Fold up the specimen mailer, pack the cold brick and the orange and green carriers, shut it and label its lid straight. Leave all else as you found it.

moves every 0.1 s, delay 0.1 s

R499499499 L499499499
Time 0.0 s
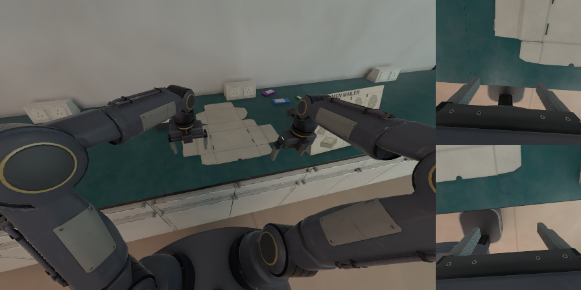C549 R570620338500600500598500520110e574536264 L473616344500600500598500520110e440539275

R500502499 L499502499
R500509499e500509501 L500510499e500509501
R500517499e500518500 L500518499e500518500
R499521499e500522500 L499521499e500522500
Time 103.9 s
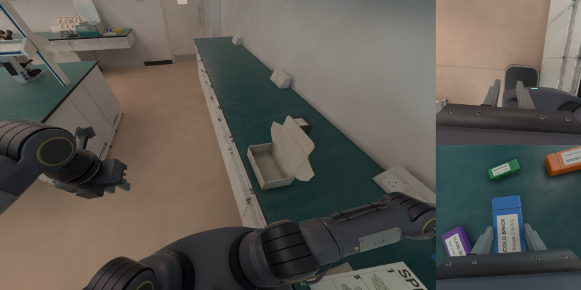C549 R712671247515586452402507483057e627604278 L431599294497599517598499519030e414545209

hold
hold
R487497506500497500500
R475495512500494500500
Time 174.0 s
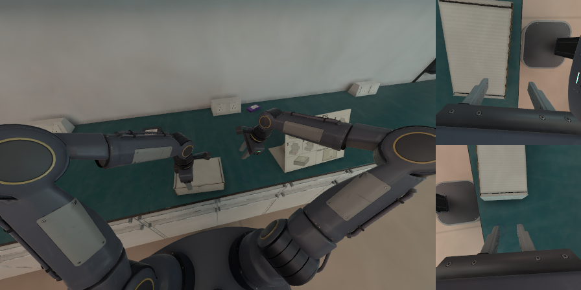C549 R529636355471595507486489598033e598559294 L470648327500600500513500401076e429543279

hold
hold
R499499499
L500501503501497498460
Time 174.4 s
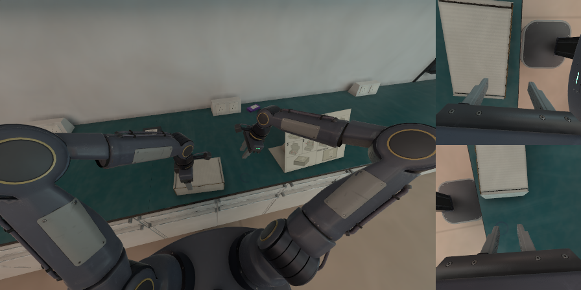C549 R530636355473596505488492599033e596559296 L470648327500600500513500401076e429543279

L502504509503491495460
L503505512503488494460
L503505511503489495500
L502504510503491495466
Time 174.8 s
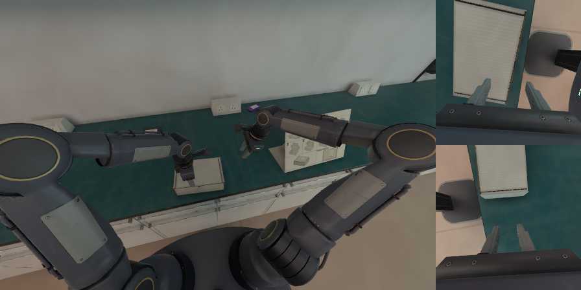C549 R530636355473596505487492599033e596559296 L471650331506600504525502403059e428544280

L501503509503491495500
L501503511503490495500
L502504513503488494500
L502504515503486493500
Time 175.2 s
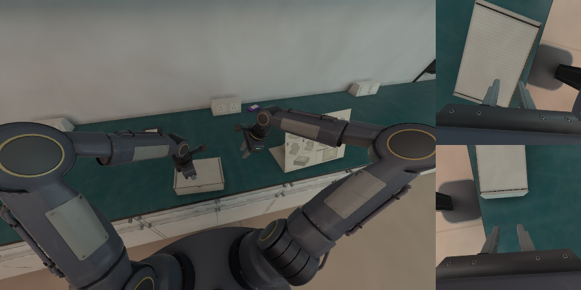C549 R530636355473596505487492599033e596559296 L472652336513599509540504408033e428544282

L500504515503486492500
L500503514503487493500
L500502512502489494500
L500502510502490495500
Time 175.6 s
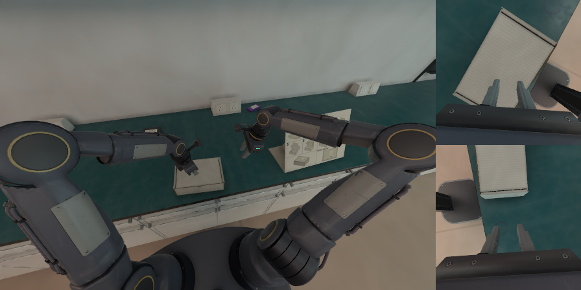C549 R530636355473596505487492599033e596559296 L472653343520597516558502418033e427546284

L499502510502491495500
L498502511502490494500
L497502514503488493500
L497502515503486493500
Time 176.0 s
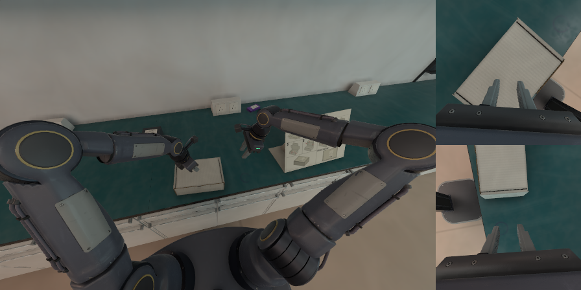C549 R530636355473596505487492599033e596559296 L472655348525594522570498428033e426547285

L497501515502486492500
L496501516503486492500
L494501516503486492500
L494501514502488493500
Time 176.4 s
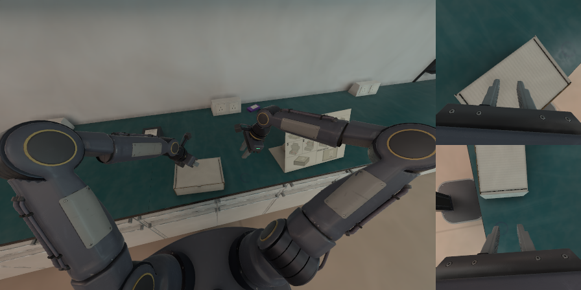C549 R530636355473596505487492599033e596559296 L470656356530590532583492445033e424549287

L495501512502489493500
L495500510502490494500
L495500510502491495500
L494500511502490494500
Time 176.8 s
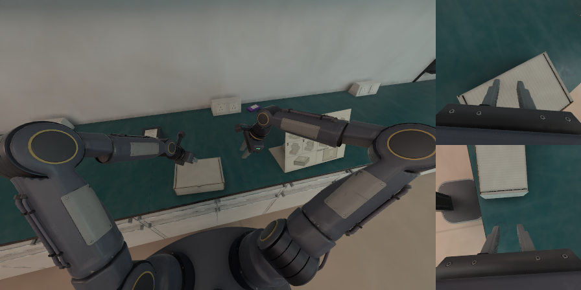C549 R530636355473596505487492599033e596559296 L468656362533586540590485459033e422551289

L492500513502488492500
L491500515502487491500
L490500515503486492500
L488500515503486492500
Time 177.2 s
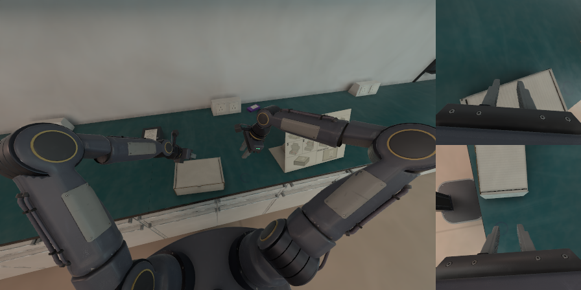C549 R530636355473596505487492599033e596559296 L465657368535581548593475475033e419553290

L488499514503486491500
L488499513502488491500
L490499510502490493500
L492499507502493495500
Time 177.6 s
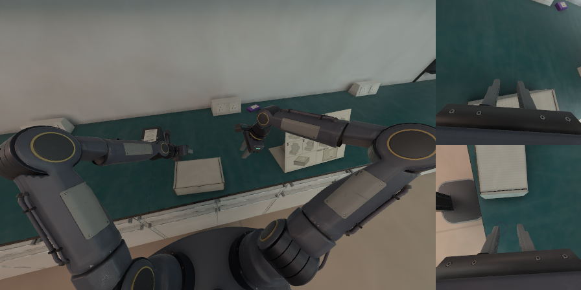C549 R530636355473596505487492599033e596559296 L460657374534574557593464492033e415557292

hold
hold
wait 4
L501499499
hold
